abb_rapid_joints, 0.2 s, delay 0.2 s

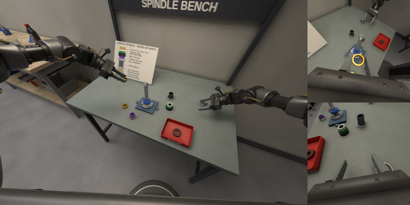R joints 81 48 -111 71 -21 35 -121, 638 -302 57, 25 72 -65, 94 -34 -1, 74. L joints 107 39 -120 76 -25 47 -110, 652 200 254, 7 -76 -64, -100 -8 0, 35. Torso joints 751. Camera 129 3 626, 67 3 -74, 4 -100 0
T_ROB_R: MoveAbsJ [80.5,48.2,-110.7,71.1,-21.3,35.2,-121.2], vmax, fine, tool0;
T_ROB_R: g_MoveTo 73.8;
T_ROB_L: MoveAbsJ [106.6,38.6,-120.5,76.3,-24.8,47.3,-110.4], vmax, fine, tool0;
T_ROB_L: g_MoveTo 34.6;
Set_torso [751.0];

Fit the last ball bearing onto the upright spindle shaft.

T_ROB_R: MoveAbsJ [78.5,39.4,-113.7,45.2,-20.2,52.5,-124.3], vmax, fine, tool0;
T_ROB_L: MoveAbsJ [106.7,38.7,-120.5,76.5,-24.8,47.3,-110.4], vmax, fine, tool0;
T_ROB_L: g_MoveTo 24.0;
